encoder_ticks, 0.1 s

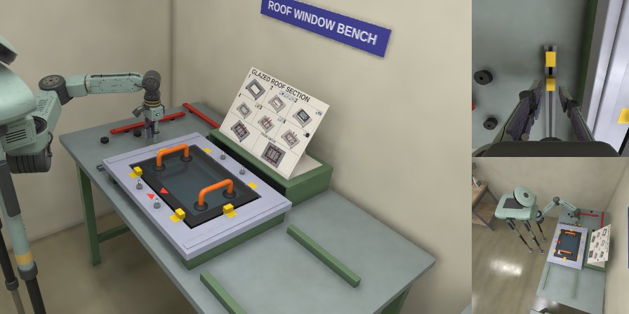R joints -57 99 83 97 -100 -96 -34, 741 65 84, 0 0 -100, -13 -99 0, 31. Torso joints 604. Base. Camera -147 -1172 953, 64 55 -53, 69 -72 8
1404,3179,2989,3153,907,956,1657,31,604,0,0,2048

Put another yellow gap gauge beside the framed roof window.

1403,3175,2991,3153,911,959,1654,37,604,0,0,2048
